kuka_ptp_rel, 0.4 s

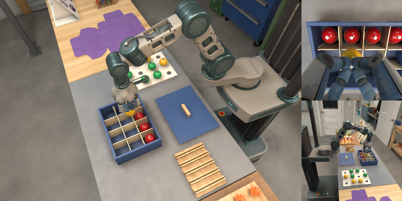R joints 11 -11 24 93 0 62 -49, 634 -27 156, 0 0 -100, 65 76 0, 7, tips 0 -13 157, 12 0 157, 0 13 157, -14 0 157. Torso joints 581. Base. Camera 662 509 931, -14 -56 -82, -94 33 -7

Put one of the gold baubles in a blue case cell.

PTP_REL {A1 -7.53, A2 -1.48, A3 3.82, A4 -5.60, A5 -0.02, A6 1.76, A7 9.04}
GRIP(0.0)
